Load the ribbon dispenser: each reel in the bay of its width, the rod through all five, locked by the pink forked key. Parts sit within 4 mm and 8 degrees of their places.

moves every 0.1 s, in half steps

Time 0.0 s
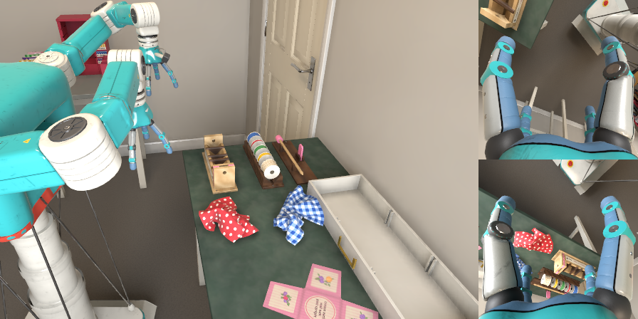C533 R438614435499600500497500600126t500427623i572500623m500572623r428500623e439572363 L428604520500600500503500400126t500573623i573500623m500427623r427500623e382563574

R497498500 L497498500
R497492500 L499492499
R497476500e503504506 L499476499e511504503
R500460500e504500507 L497460500e518504504
R500454500e502490507 L499454501e521498504
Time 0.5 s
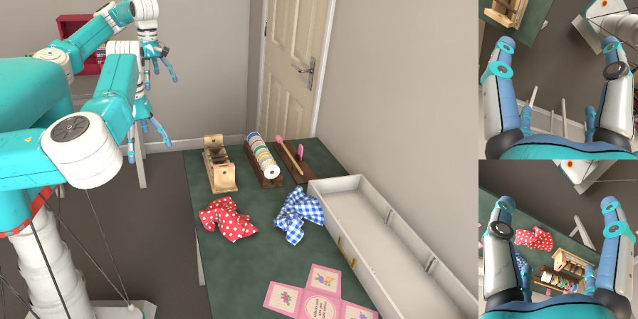C533 R438608435499600500497500600126t500427623i572500623m500572623r428500623e440571364 L428598520500600500503500400126t500573623i573500623m500427623r427500623e384564574

R497454500e502482507 L499454501e520492502
R497460500e502482504 L499462499e516490501
R499478499e502492504 L499478499e516498501
Re500504503 Le513512501
hold
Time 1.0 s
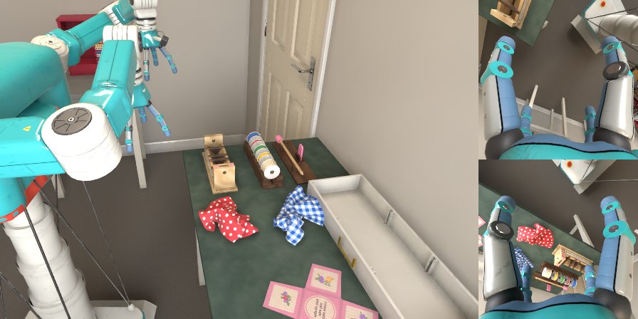C533 R438602435499600500497500600126t500427623i572500623m500572623r428500623e440568365 L428592520500600500503500400126t500573623i573500623m500427623r427500623e388563575

hold
hold
hold
B501500498
B503500493
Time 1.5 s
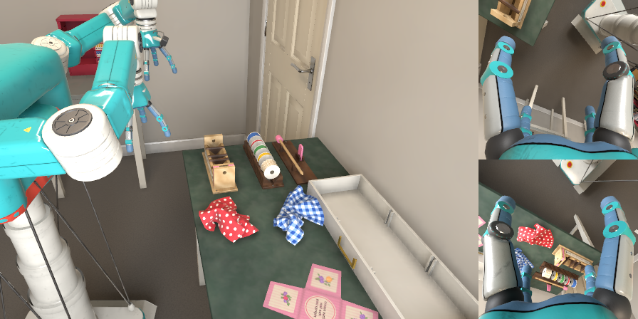C533 R438602435499600500497500600126t500427623i572500623m500572623r428500623e440569365 L429592520500600500503500400126t500573623i573500623m500427623r427500623e389564575

B506500484
B510500475
B513499468
R501498499 L501498499 B517497461
B520496455
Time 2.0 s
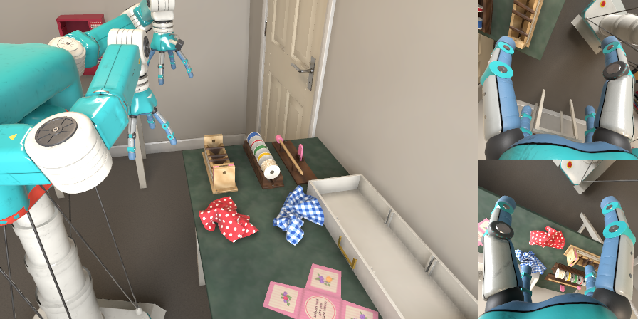C533 R445602425500600500509500600126t500427623i572500623m500572623r428500623e439569357 L446592511500600500490500400126t500573623i573500623m500427623r427500623e409564571

B523496453
B525494452
B527492452
B530490451
L500498497 B532489448
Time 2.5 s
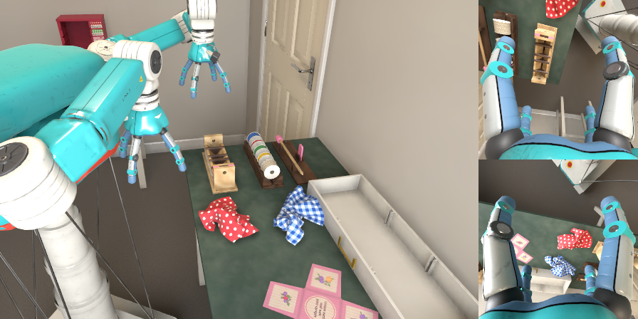C533 R455602402499600500534500594126t500427623i572500623m500572623r428500623e432569339 L477592485500600500466500406126t500573623i573500623m500427623r427500623e456564553

B534487445
B537485442
B539483440
R501498496 B538482437
B538480438
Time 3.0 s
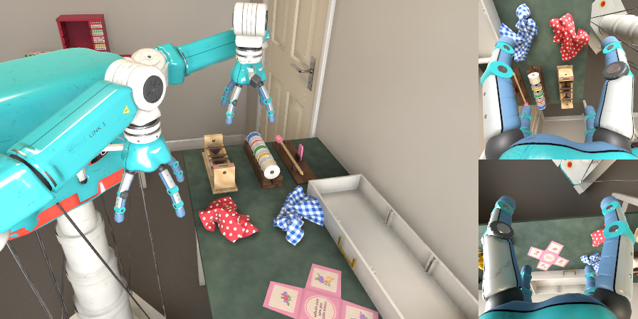C533 R460602371499600500561500580126t500427623i572500623m500572623r428500623e420569318 L507592444500600500439500420126t500573623i573500623m500427623r427500623e506564516

L499496501 B539478441
B538476442
L500498497 B536475441
B534472445
B532470451
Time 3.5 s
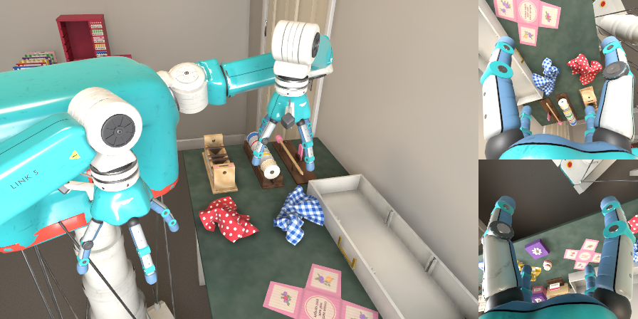C533 R459602341499600500581500559126t500427623i572500623m500572623r428500623e404569302 L524592397500600500419500441126t500573623i573500623m500427623r427500623e544564465

B531468454
B528466458
B525465464
B522463471
B519461477
